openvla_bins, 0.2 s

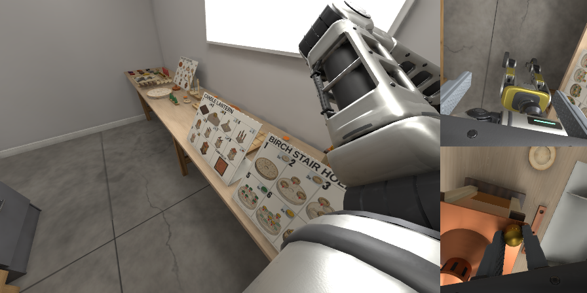R 469 60 437, 0 76 65, -44 58 -69, 25. L -277 -62 7, 0 77 64, 82 -37 44, 110. Base. Head -35 40. Camera 1371, 0 -77 -64

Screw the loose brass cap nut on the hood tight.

127 128 128 128 192 182 1 128 128 128 128 128 128 255 128 128 128 128 128
